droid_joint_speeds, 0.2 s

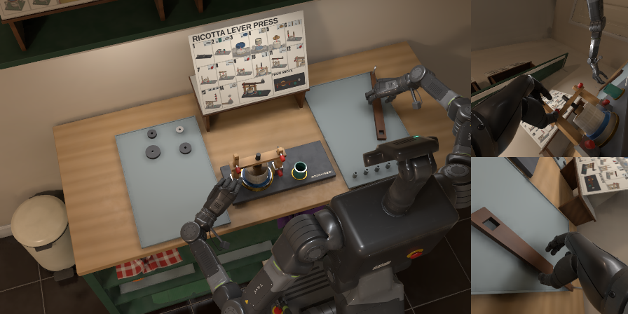R joints 64 48 -82 47 126 -51 -97, 575 -400 50, 24 -9 -97, 36 93 0, 49, tips 15 15 125, 24 79 126, 6 79 125, -10 40 66, -22 39 59. L joints -18 35 14 97 144 -68 -122, 360 280 168, 67 -65 -36, 2 50 -87, 16, tips 15 -25 124, 15 -69 126, 7 -44 74, -10 -40 66, -22 -39 59. Torso joints 368. Base. Camera -403 583 1708, 48 -19 -86, -35 -94 1

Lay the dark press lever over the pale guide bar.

[-0.10, -0.10, 0.07, -0.17, 0.03, 0.00, -0.14, 0.49, 0.000, 0.000, 0.000, 0.000, 0.000, 0.000, 0.000, 0.000, 0.000, 0.000, 0.000, 0.000, 0.000, 0.000, 0.000, 0.00, 0.00, 0.00, 0.00, 0.00, 0.00, 0.00, 0.84, 0.000, 0.000, 0.000, 0.000, 0.000, 0.000, 0.000, 0.000, 0.000, 0.000, 0.000, 0.000, 0.000, 0.000, 0.000, 0.000, 0.000, 0.000, 0.00]
